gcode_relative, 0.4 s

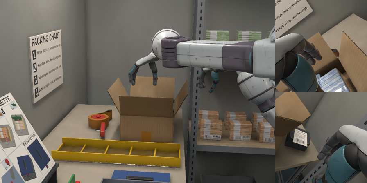R 438 -552 206, 20 -12 -97, 85 -47 24, 40, tips 21 28 153, 30 88 155, 6 88 154. L 741 -392 242, 0 0 -100, -97 -24 0, 92, tips 21 -4 154, 30 -117 156, 6 -115 154. Base. Camera 107 1297 660, 36 -90 -25, -93 -37 1

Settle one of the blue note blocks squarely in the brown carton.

T1 G91 G1 X0.0 Y0.0 Z0.0 A0.0 B0.0 C0.0 S40.0
T2 G91 G1 X2.2 Y12.5 Z-14.9 A-0.2 B-0.1 C-20.8 S83.9
T2 M100 (thumb) -0.2 -2.9 -0.5
T2 M100 (index) 0.0 5.4 -0.4
T2 M100 (middle) 0.0 2.9 0.0
